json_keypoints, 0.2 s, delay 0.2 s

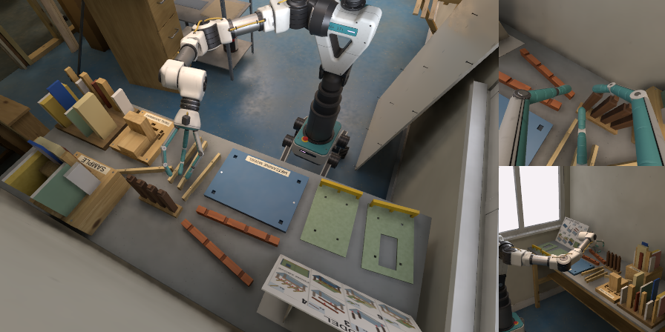R 868 -229 209, 77 21 -60, 17 -98 -12, 46, tips 0 -29 200, 25 15 200, -25 15 200. Base. Camera 1097 206 927, -43 -30 -85, -51 86 -5
{"arm": {"points": [775.5, -253.6, 281.1, 862.4, -196.5, 212.7, 873.7, -261.0, 204.9], "thumb": [0.0, -29.1, 199.7], "index": [25.5, 14.7, 199.5], "middle": [-25.5, 14.7, 199.5]}, "base": [0.0, 0.0, 0.000]}

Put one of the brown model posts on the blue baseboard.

{"arm": {"points": [793.3, -280.0, 279.4, 887.1, -238.3, 209.1, 892.6, -303.9, 208.4], "thumb": [0.0, -29.8, 199.7], "index": [25.2, 15.2, 199.6], "middle": [-25.2, 15.2, 199.6]}, "base": [0.1, 0.0, 0.000]}
